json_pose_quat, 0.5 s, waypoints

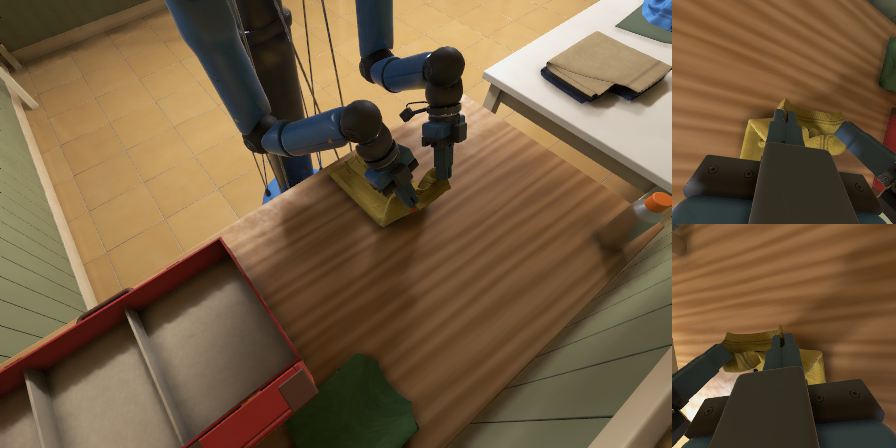R 512 -56 951, 45 25 -86, 0 -96 -29, 4. L 513 54 952, 45 -26 -85, 0 -96 29, 3. Base. Camera 755 -438 1574, -42 30 -86, 65 76 -5
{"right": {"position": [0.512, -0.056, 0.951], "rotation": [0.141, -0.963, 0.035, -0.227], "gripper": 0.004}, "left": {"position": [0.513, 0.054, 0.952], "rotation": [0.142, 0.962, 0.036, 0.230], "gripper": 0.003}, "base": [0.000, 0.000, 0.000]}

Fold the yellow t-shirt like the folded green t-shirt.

{"right": {"position": [0.456, -0.054, 0.980], "rotation": [0.166, -0.957, 0.040, -0.234], "gripper": 0.001}, "left": {"position": [0.458, 0.057, 0.981], "rotation": [0.165, 0.957, 0.041, 0.237], "gripper": 0.002}}
